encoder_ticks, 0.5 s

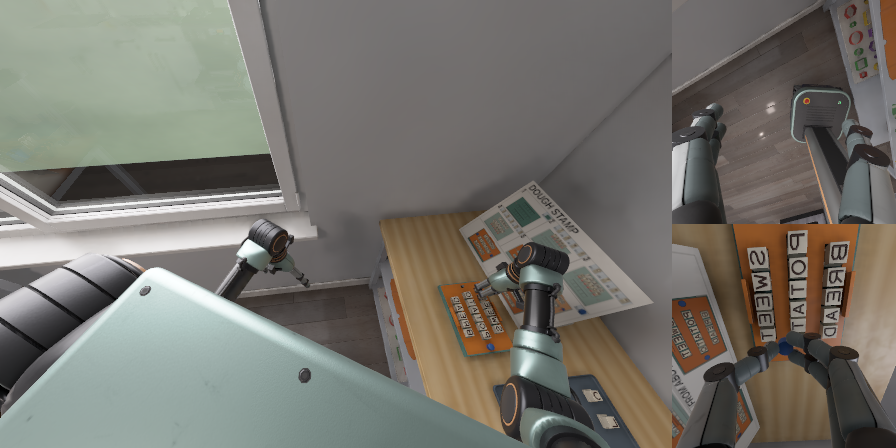R joints 20 11 77 11 -98 -122, 524 -320 94, -1 1 -100, -48 87 1, 8, tips 0 -14 144, 12 10 146, -12 12 146. L joints -17 17 122 17 -104 99, 322 290 114, 0 0 -100, 0 -100 0, 126, tips 0 75 145, 12 -74 147, -12 -74 147. Torso joints 853. Base. Camera 120 28 804, 54 23 -81, 39 -92 0
2278,2178,2924,2176,936,665,8,0,-14,144,12,10,146,-12,12,146,1857,2244,3438,2242,864,3179,126,0,75,145,12,-74,147,-12,-74,147,853,0,0,2048

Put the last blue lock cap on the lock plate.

2335,2100,2811,2101,1001,669,0,0,-6,141,12,4,143,-12,5,144,1857,2245,3439,2243,864,3179,126,0,75,145,12,-74,147,-12,-74,147,853,0,0,2048
